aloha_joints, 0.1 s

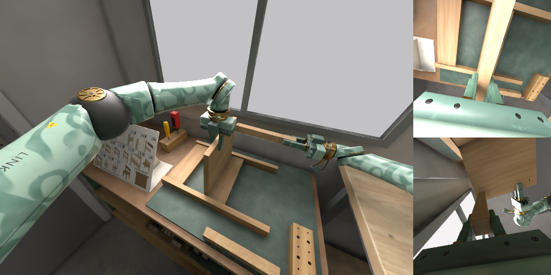R joints 81 50 -99 51 -7 80 47, 631 -298 261, 41 91 1, -91 41 8, 32. L joints 109 0 -102 56 -108 106 -3, 561 -8 274, -1 1 -100, -41 -91 0, 20. Torso joints 327. Base. Head 3 36. Camera 158 5 608, 80 5 -59, 6 -100 0
[1.895, -0.009, -1.773, 0.978, -1.877, 1.843, -0.046, 0.18, 1.416, 0.874, -1.720, 0.891, -0.119, 1.389, 0.820, 0.29, 0.327, 0.000, 0.000, 0.000, 0.059, 0.635]

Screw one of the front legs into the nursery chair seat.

[1.896, -0.009, -1.772, 0.980, -1.875, 1.844, -0.049, 0.00, 1.487, 0.860, -1.875, 0.887, -0.012, 1.417, 1.272, 0.00, 0.327, 0.000, 0.000, 0.000, 0.059, 0.635]
